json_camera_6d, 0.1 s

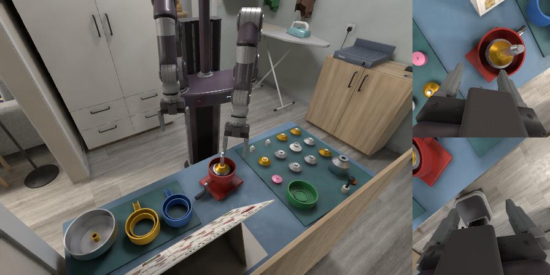R -131 -45 882, 3 85 52, -100 6 -6, 94. L 115 64 853, -7 96 27, -98 -12 17, 70. Base. Camera 740, -1 -77 -64
{"right": {"position": [-0.131, -0.045, 0.882], "rotation": [0.081, 0.521, -0.850, -0.996, 0.064, -0.056], "gripper": 0.094}, "left": {"position": [0.115, 0.064, 0.853], "rotation": [-0.195, 0.249, -0.949, -0.978, -0.123, 0.169], "gripper": 0.070}, "base": [0.000, 0.000, 0.000]}

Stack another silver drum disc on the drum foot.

{"right": {"position": [-0.131, -0.045, 0.882], "rotation": [0.082, 0.521, -0.850, -0.996, 0.063, -0.057], "gripper": 0.094}, "left": {"position": [0.169, 0.055, 0.875], "rotation": [-0.092, 0.267, -0.959, -0.995, -0.053, 0.081], "gripper": 0.070}, "base": [0.000, 0.000, 0.000]}
